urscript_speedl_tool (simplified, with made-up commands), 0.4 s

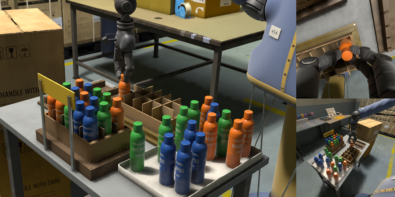R -69 529 1405, 0 100 2, -34 -2 94, 16, tips 0 -20 176, 15 19 178, -15 18 178. Base. Camera 706, 1 40 91, 100 -3 0

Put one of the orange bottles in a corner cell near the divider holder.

speedl(in_tool([0.000, 0.000, 0.005, 0.00, 0.00, 0.00]), a=5)
rq_move(225)
set_thumb([0.000, -0.026, 0.008])
set_index([0.000, 0.022, 0.006])
set_middle([0.000, 0.022, 0.006])
set_base([0.000, 0.000, 0.000])
